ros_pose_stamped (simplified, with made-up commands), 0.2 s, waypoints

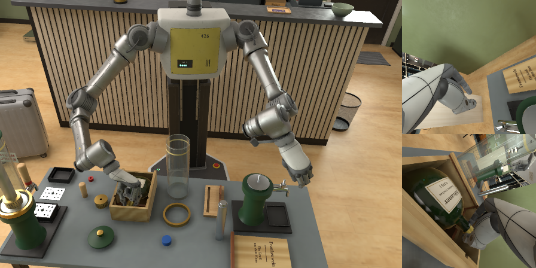R 632 -304 58, 49 -7 -87, 19 98 3, 8, tips 16 34 134, 16 69 135, 7 48 68, -11 47 60. L 774 267 279, -8 36 -93, -96 -28 -2, 6, tips 16 -35 134, 17 -67 136, 7 -47 80, -11 -43 71. Base. Camera 1459 -176 1046, -78 13 -62, 13 99 4
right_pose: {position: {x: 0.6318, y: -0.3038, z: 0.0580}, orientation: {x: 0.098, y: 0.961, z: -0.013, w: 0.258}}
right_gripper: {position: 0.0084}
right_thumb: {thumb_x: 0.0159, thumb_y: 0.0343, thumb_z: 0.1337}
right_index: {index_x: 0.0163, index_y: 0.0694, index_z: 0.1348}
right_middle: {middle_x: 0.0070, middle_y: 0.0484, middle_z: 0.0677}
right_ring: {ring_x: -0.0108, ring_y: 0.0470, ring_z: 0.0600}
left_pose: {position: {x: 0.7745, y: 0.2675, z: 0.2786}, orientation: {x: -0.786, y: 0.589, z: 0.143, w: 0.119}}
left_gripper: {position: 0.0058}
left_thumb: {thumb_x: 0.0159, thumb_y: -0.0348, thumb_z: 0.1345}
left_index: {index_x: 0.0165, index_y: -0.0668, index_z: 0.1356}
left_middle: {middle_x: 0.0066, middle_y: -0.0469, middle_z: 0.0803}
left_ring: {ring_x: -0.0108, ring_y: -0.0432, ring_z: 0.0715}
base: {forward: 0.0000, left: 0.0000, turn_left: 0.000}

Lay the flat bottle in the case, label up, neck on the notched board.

right_pose: {position: {x: 0.6307, y: -0.3017, z: 0.0489}, orientation: {x: 0.097, y: 0.961, z: -0.014, w: 0.260}}
right_gripper: {position: 0.0000}
right_thumb: {thumb_x: 0.0179, thumb_y: 0.0732, thumb_z: 0.1147}
right_index: {index_x: 0.0244, index_y: 0.0302, index_z: 0.1144}
right_middle: {middle_x: 0.0070, middle_y: 0.0482, middle_z: 0.0674}
right_ring: {ring_x: -0.0108, ring_y: 0.0471, ring_z: 0.0600}
left_pose: {position: {x: 0.7742, y: 0.2675, z: 0.2788}, orientation: {x: -0.786, y: 0.589, z: 0.143, w: 0.119}}
left_thumb: {thumb_x: 0.0159, thumb_y: -0.0353, thumb_z: 0.1340}
left_index: {index_x: 0.0167, index_y: -0.0662, index_z: 0.1356}
left_middle: {middle_x: 0.0067, middle_y: -0.0473, middle_z: 0.0801}
left_ring: {ring_x: -0.0108, ring_y: -0.0432, ring_z: 0.0716}
base: {forward: -0.0002, left: -0.0001, turn_left: 0.000}
